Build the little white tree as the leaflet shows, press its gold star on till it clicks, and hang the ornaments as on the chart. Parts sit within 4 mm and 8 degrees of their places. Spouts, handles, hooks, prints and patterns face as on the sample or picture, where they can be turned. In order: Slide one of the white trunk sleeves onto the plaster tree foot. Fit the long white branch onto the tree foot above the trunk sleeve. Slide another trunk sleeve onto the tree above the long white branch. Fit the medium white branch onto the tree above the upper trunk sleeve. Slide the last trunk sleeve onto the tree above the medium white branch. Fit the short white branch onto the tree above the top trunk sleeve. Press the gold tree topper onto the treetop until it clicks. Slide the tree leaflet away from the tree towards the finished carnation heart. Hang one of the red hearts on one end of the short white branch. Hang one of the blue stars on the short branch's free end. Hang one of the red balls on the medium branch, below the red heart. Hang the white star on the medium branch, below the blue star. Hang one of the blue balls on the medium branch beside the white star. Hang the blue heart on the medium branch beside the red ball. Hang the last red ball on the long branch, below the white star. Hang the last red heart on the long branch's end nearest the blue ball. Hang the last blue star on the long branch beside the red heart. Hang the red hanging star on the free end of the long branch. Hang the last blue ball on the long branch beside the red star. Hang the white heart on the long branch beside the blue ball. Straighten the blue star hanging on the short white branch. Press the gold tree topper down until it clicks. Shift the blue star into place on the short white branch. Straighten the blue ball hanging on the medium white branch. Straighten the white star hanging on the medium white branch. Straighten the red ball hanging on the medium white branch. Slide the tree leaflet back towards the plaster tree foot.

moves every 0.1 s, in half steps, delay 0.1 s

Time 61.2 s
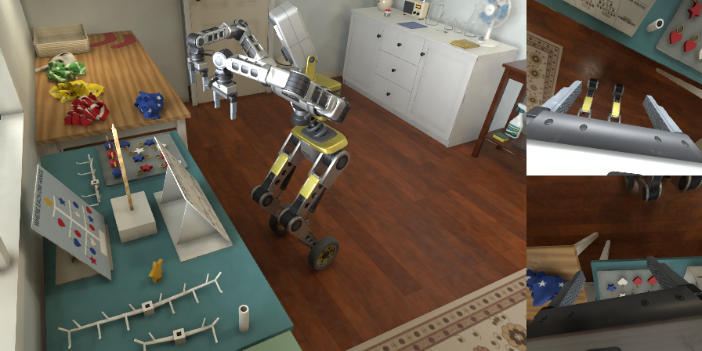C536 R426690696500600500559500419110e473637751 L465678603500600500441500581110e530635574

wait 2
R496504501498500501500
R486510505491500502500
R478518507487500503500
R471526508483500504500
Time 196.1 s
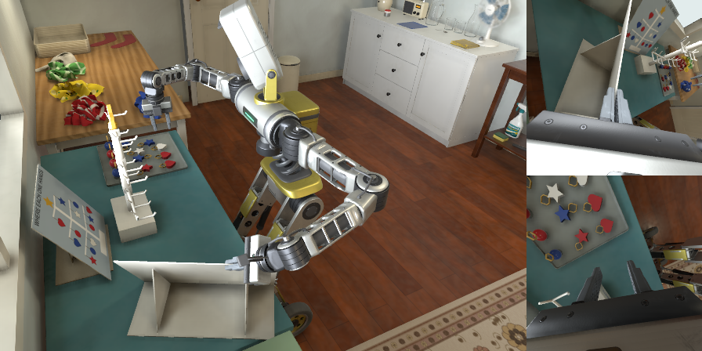C536 R399699606505600508598493519045e429658664 L479696420429561536500449586003e571657449

hold
hold
hold
L500500500502500500500
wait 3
R495510512498494496500 L500502500500500500533
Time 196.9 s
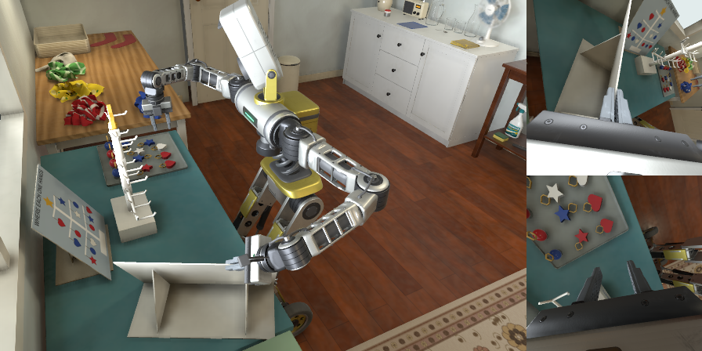C536 R399699606505600508598493519045e429659664 L480696420429561536500449586003e572657449

R487524525494484492510 L500504500
R476544547489470485500 L500504500500498498500
R465558567483460481500 L500500498
R458566580479454479500 L506492496500500500500
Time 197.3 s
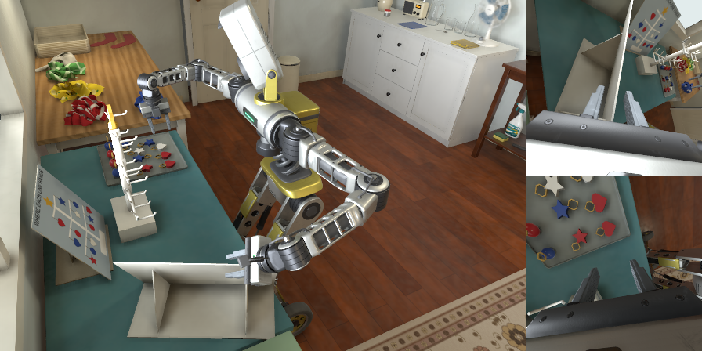C536 R395705613512599504593487534055e432659667 L480697420429561535499449586036e572656449

R454566584477452479500 L516484493
R456568582475452481500 L530472489496502502500
R461568578473452483500 L538460494490504502500
R465568571473452485500 L531456515478506503500
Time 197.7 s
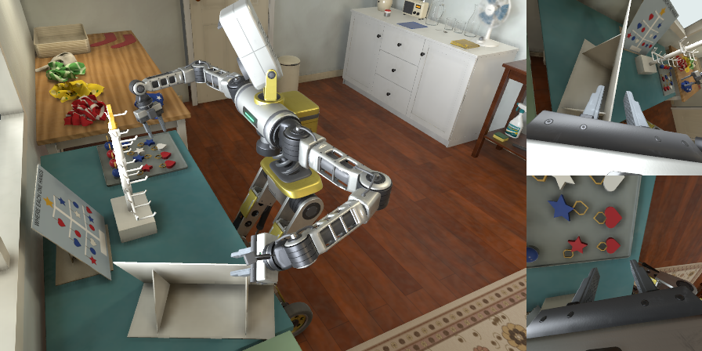C536 R386720631528596493573483566055e434661669 L484693419429561535500451587036e573656450

R471570563471454487500 L516458545466510507500
R482570551471458487500 L495468572460514506500e546502542
R490566540472462489500 L480478589456514504500e540504540
R497550524480472493500 L472484597456512500500e531498533
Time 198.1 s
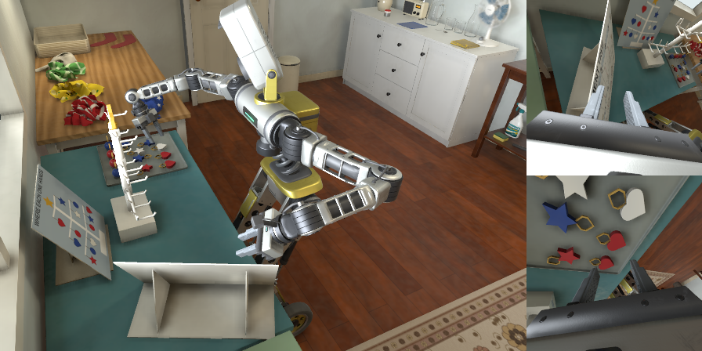C536 R381735643542589484547493588055e428667662 L486685430429566524509475596036e582656458

R501534512486482495500 L472486595458512500500e521494525
R502516506 L479492575468510499500e513494515
L486494547478506499500
L493496522490504500500
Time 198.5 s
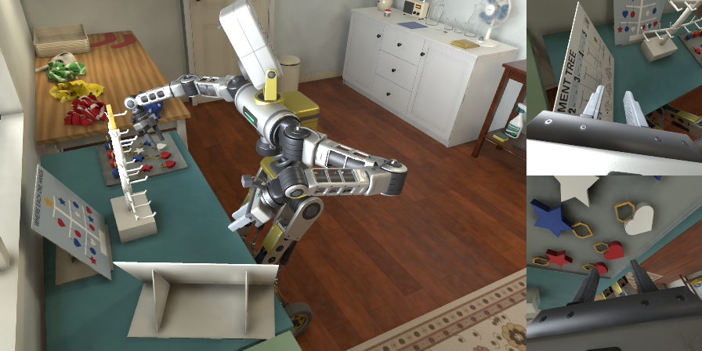C536 R381741646547586481537500593055e424672657 L481682447431571509516503599036e587655464

hold
hold
hold
R502506498500498500500
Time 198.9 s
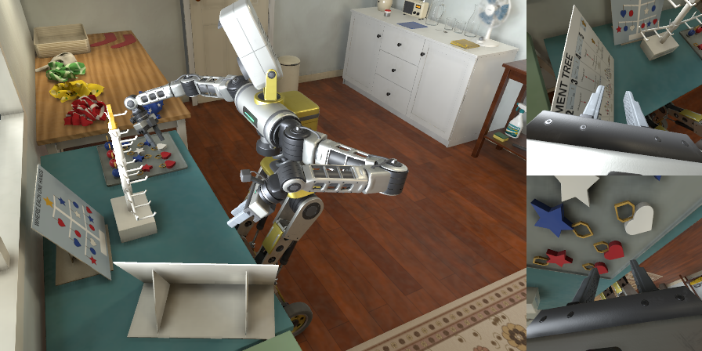C536 R381741646546587482537500593055e424672657 L480682449431572508517505598036e587655464

R508516496
R516532493500496500500
R522542491
R526546489500496500500
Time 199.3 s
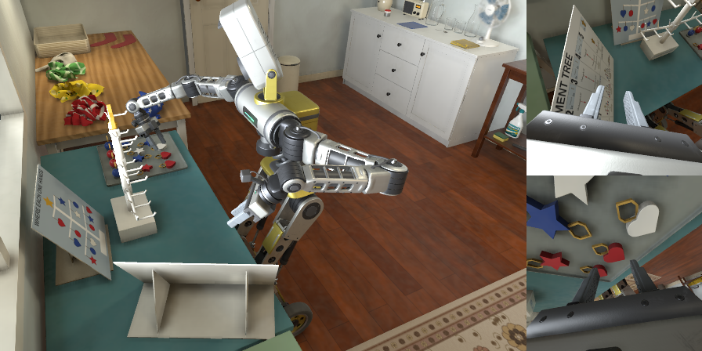C536 R383746645547587483535500594055e425673657 L480682449431572508517505598036e587655464

R524544491
R520538493
R516530495
R510518496
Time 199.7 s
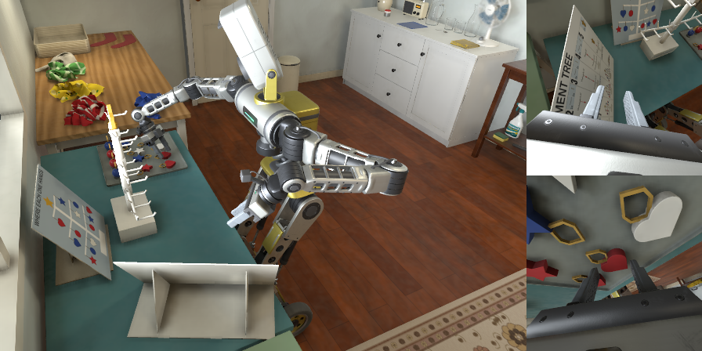C536 R388754643547587483534500594055e427676659 L480682449431572508517505598036e587655464

R504508498
hold
R500500500500500500494
hold
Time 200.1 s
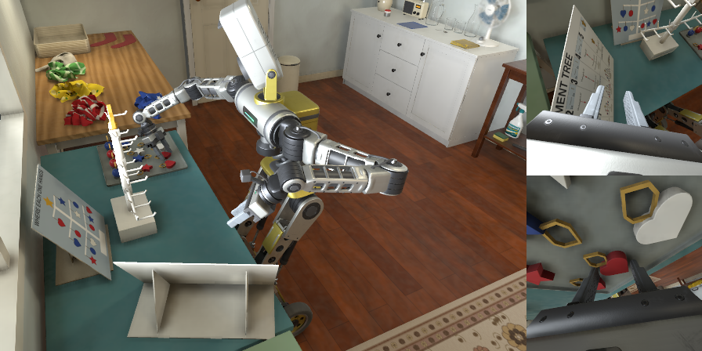C536 R389756643547587483534500594053e428676659 L480682449431572508517505598036e587655464

R500500500500500500494
hold
R500500500500500500494
hold
R500500500500500500494
R500494500
R500482498498500502500e502484510
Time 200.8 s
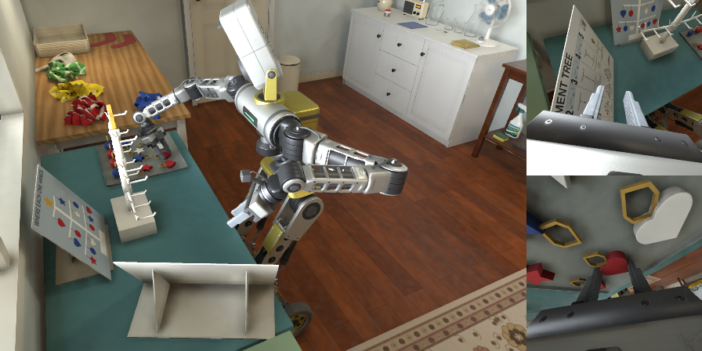C536 R389756643547587483534500594045e428676659 L480682449431572508517505598036e587655464

R501460486494500504500e509470520
R501442468488500507500
R503428442481500515500
R505422420475502521500
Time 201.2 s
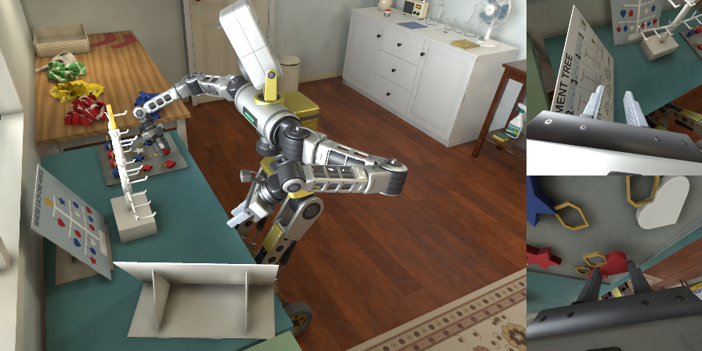C536 R389748639544587480534505594045e430671663 L480682449431572508517505598036e587655464

R512422404473502523500
R516424399475502523500
R518428397477502525500
R519430397479502525500
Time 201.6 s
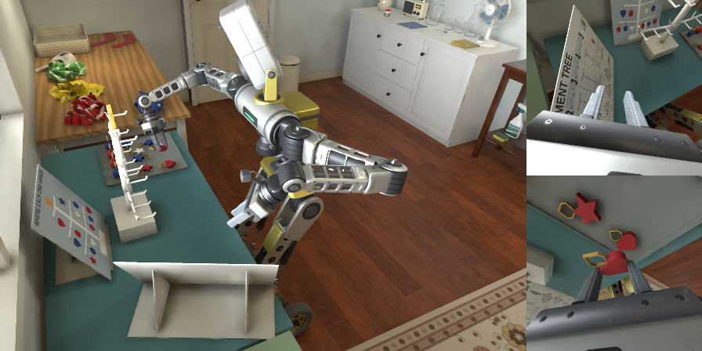C536 R392732620529589464532527591045e438663671 L480682449431572508517505598036e587655464

R520432397481502525500
R522432397481502525500
R524434397481502525500
R525434395483502525500
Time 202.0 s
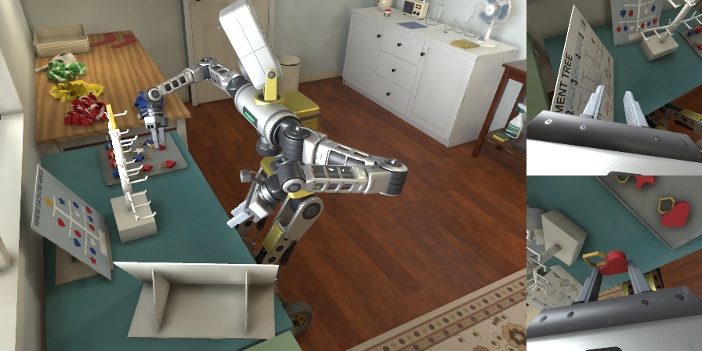C536 R396717598512586451526545586045e442659674 L480682449431572508517505598036e587655464

R523434395485502527500
R523436395485502529500
R523436395485504529500
R525436395487504529500e448514460
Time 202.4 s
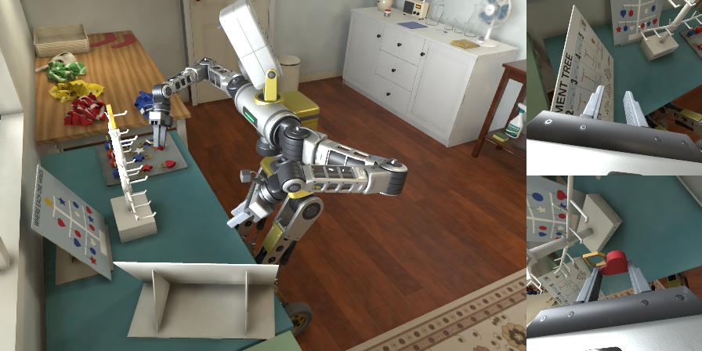C536 R401703576493581441516559579045e439660672 L480682449431572508517505598036e587655464

R523436395487504531500
R521436395487504531500
R518434397487504533500
R517434397488506536500
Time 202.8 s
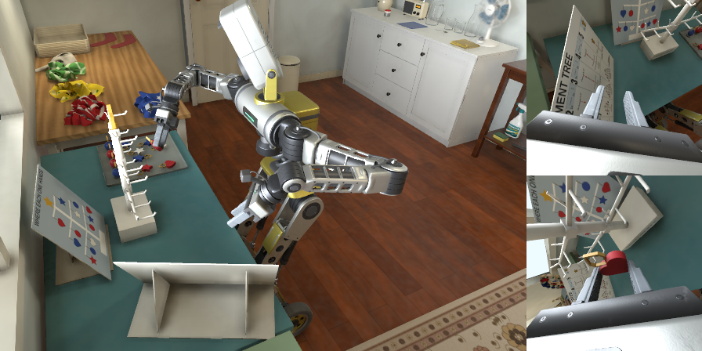C536 R406690553475571434504568573045e426664660 L480682449431572508517505598036e587655464

R515434395488508540500
R513434394488508542500
R508432398488508544500
R506436408488508544500
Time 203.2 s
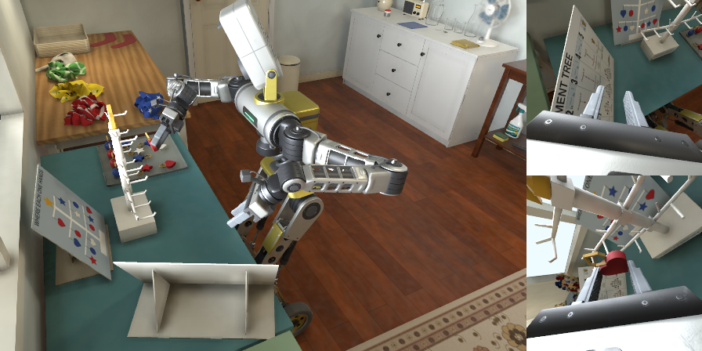C536 R410675531453555431487573567045e410666634 L480682449431572508517505598036e587655464

R503450430490506536500
R500468456495504524500e495480442
R499484480497502512500 L500500502
hold
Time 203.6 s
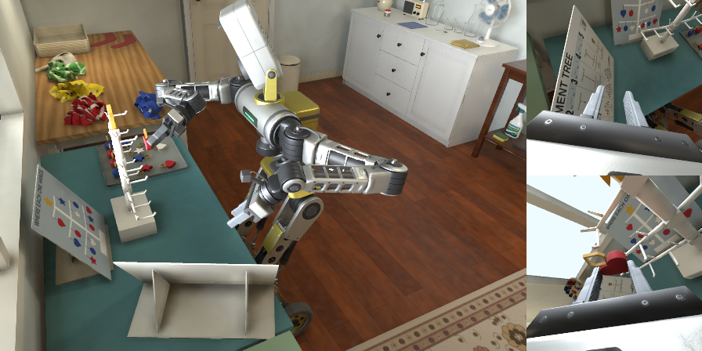C536 R410665516438537431471572564045e406662612 L480682449431572508517505598036e587655464

hold
hold
hold
R496502498
R488504495
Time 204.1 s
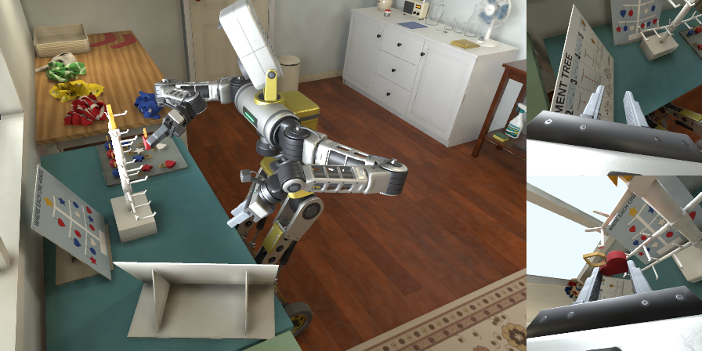C536 R410664515437535430470571563045e406661612 L480682449431572508517505598036e587655464

R478506491500502502500
R471508487
R467510485
R469512487
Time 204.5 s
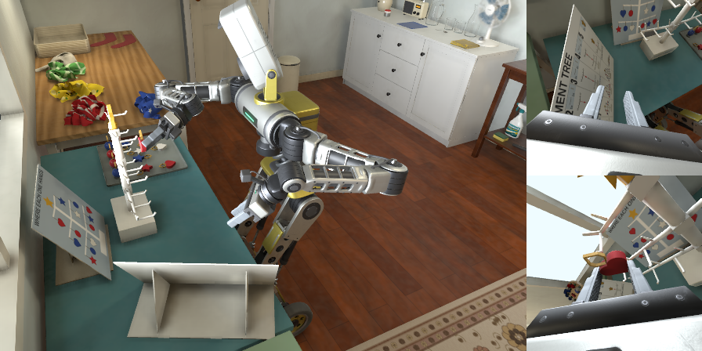C536 R406665513437535431470571564045e406662612 L480682449431572508517505598036e587655464

R473514487
R474514489
R482514491
R490512496
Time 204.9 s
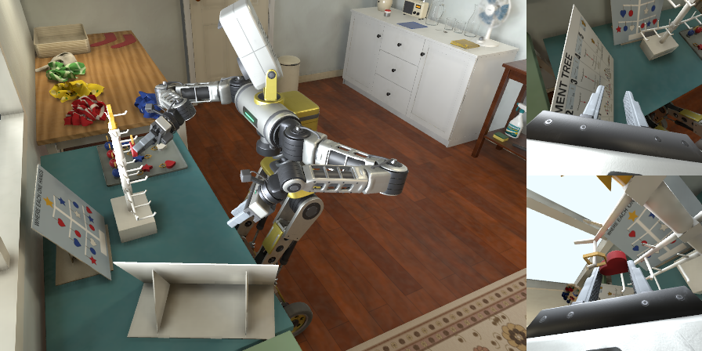C536 R400668510437535431470571563045e406664612 L480682449431572508517505598036e587655464

R496508498
hold
R500502500
hold
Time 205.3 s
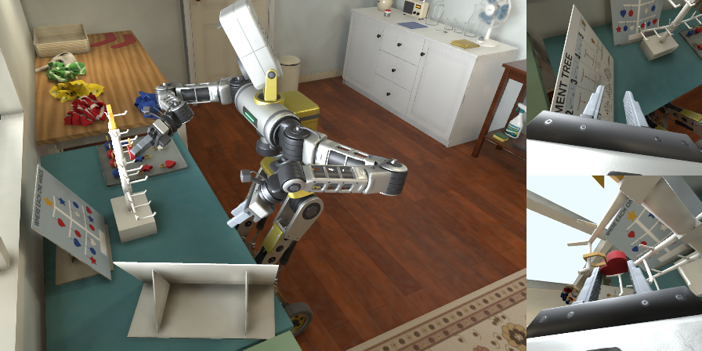C536 R399670509437535431470571563045e406665613 L480682449431572508517505598036e587655464

hold
hold
R500500500500500500511
hold
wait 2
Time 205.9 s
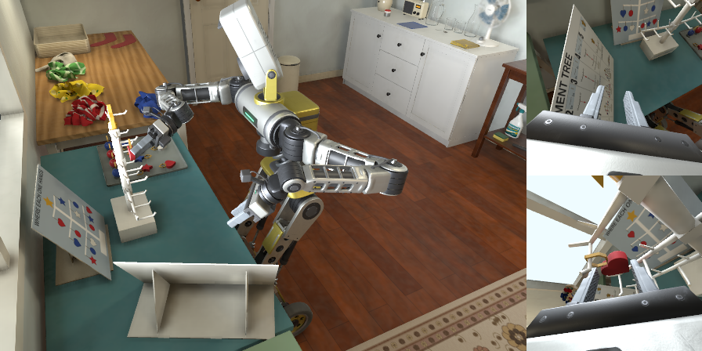C536 R399670509437535431470571563056e406665613 L480682449431572508517505598036e587655464

R502500502
hold
R506496508
R515494519500500498500
R524500541500504490500
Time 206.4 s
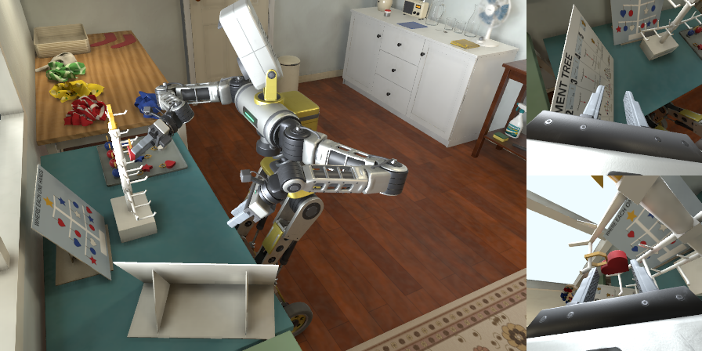C536 R399670510437535431470571564056e406665613 L480682449431572508517505598036e587655464

R527516565503508476500
R520536587504514460508
R509554605504522450500
R497562614504528446500
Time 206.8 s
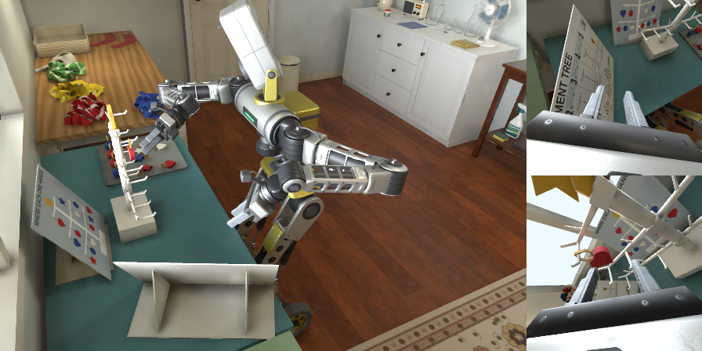C536 R404673523439546435486574566064e407666622 L480682449431572508517505598036e587655464

R485564617504530446500
R473560617504532448500
R465556615506534454500
R459554612506536458500
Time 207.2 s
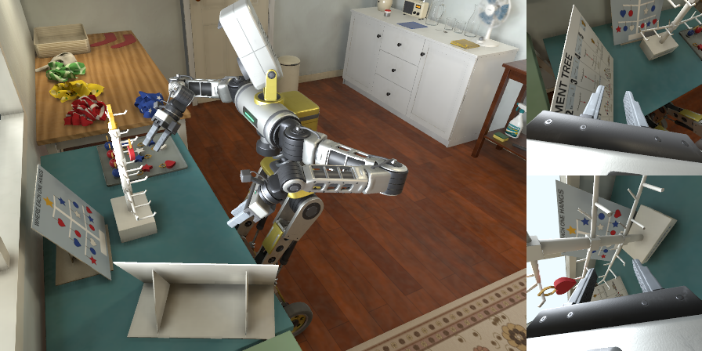C536 R401686548450569449529569566064e415668644 L480682449431572508517505598036e587655464

R455554612506536460500
R449552610504538462500
R445550606505540466500
R443550606505540468500
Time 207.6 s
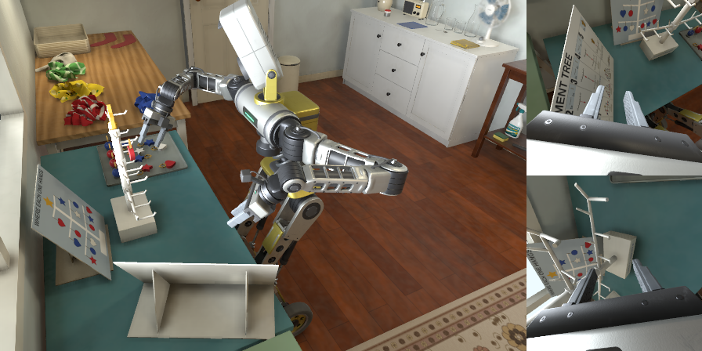C536 R392697572461585463564553555064e427665661 L480682449431572508517505598036e587655464

R443550604505540470500
R442552602505542472500
R440554599507542474500
R440556599507544474500
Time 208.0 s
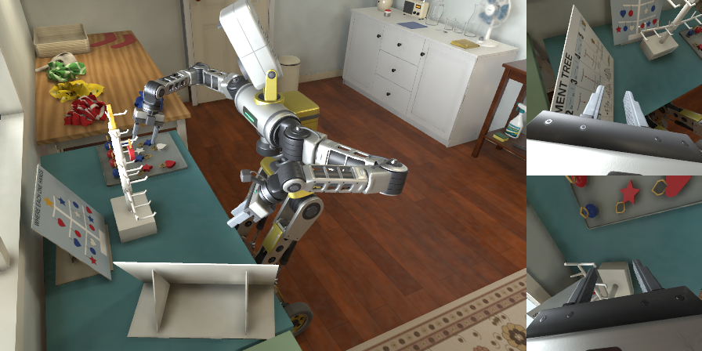C536 R380708594472593477588534533064e433663667 L481682449431572508517505598036e587655464

R442558598507546474500e490504492
R442562594509548476500
R442566592509552478500
R450574586509554478500
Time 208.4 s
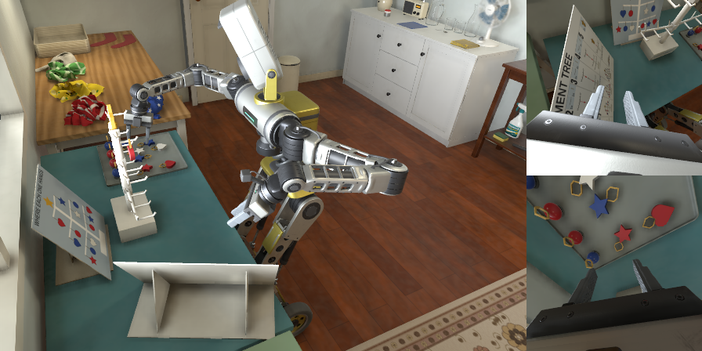C536 R367721615485598489599515502064e431665666 L480682449431572508517505598036e587655464

R457576578509554480500
R467568561509546484500
R480550541508534490500
R489528522506520496500
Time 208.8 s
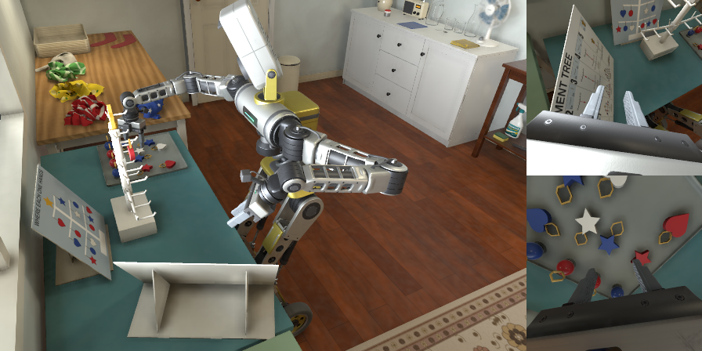C536 R357736631498600497594501466064e425671658 L480682449431572508517505598036e587655464

R496512508
hold
R500500500500500500500
hold
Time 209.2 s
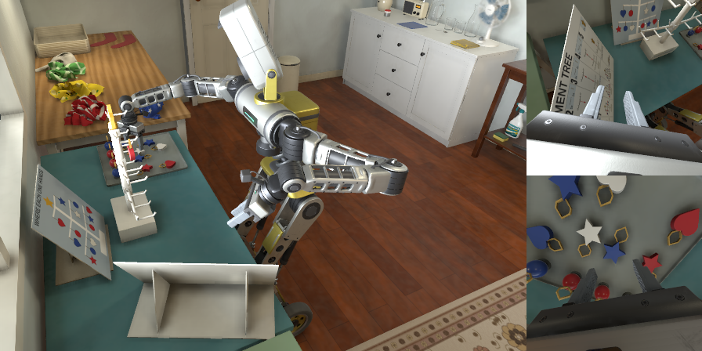C536 R356740634500600500591500458064e424672656 L480682449431572508517505598036e587655464

hold
R500506498
R500518500
R500536500500502500500
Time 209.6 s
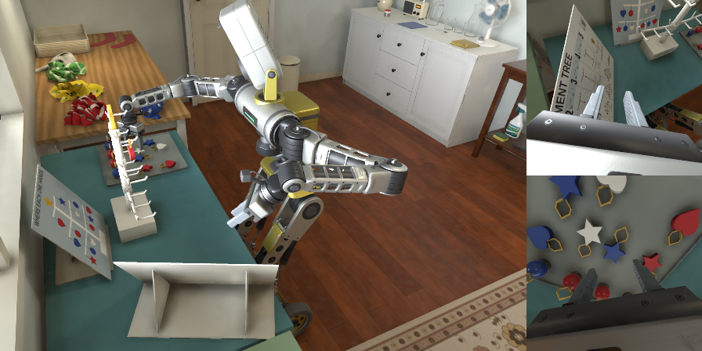C536 R356740634500600500590500457064e424673656 L480682449431572508517505598036e587655464

R500548500500504500500
R500554500
R500552500500502500500
R500544500
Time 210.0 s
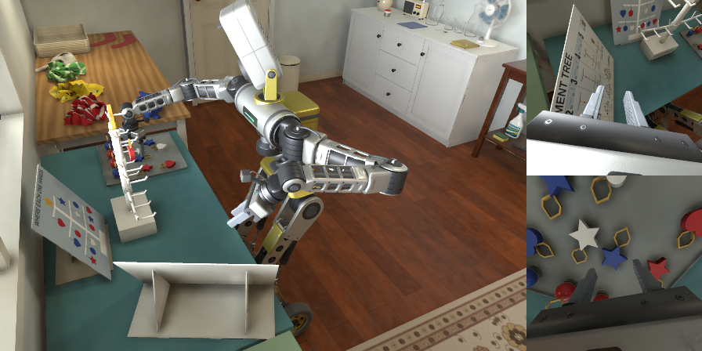C536 R356749634500600500590500456064e423676654 L480682449431572508517505598036e587655464

R500532500
R500520500
R500510500
hold
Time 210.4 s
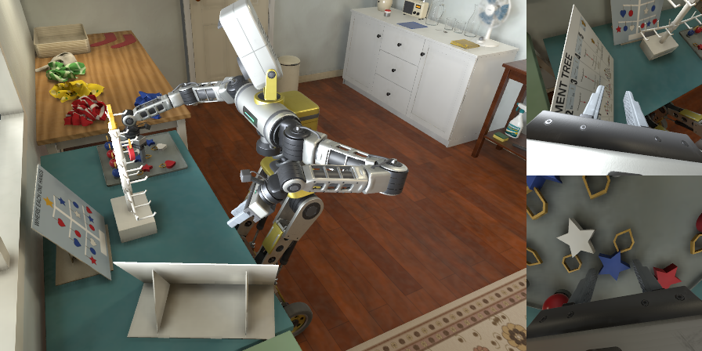C536 R356757634500600500590500455064e423680651 L480682449431572508517505598036e587655464

hold
R500500500500500500494
hold
R500500500500500500494
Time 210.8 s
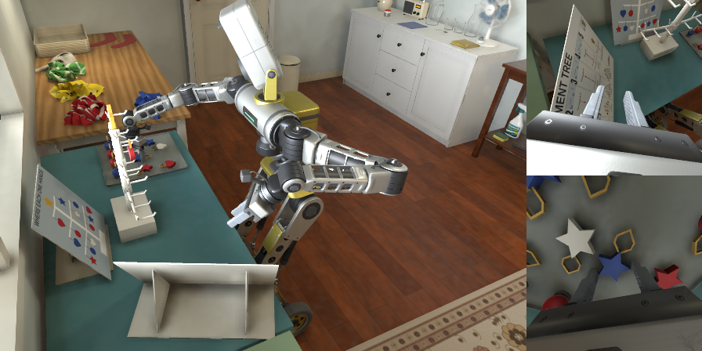C536 R356757634500600500590500455058e422680651 L480682449431572508517505598036e587655464

hold
R500500500500500500494
hold
R500498500500500500494
